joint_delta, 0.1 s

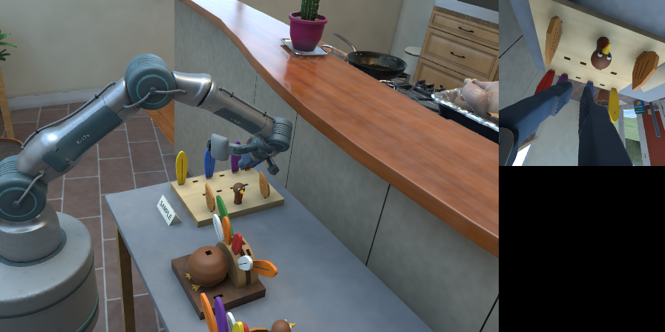R joints 45 45 77 42 74 -120, 588 -323 163, 36 55 -75, -84 54 -1, 18. Torso joints 49. Base. Camera -542 -868 912, 78 36 -52, 47 -88 9

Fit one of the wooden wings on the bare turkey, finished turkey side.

R512573412579562484500 B500500500
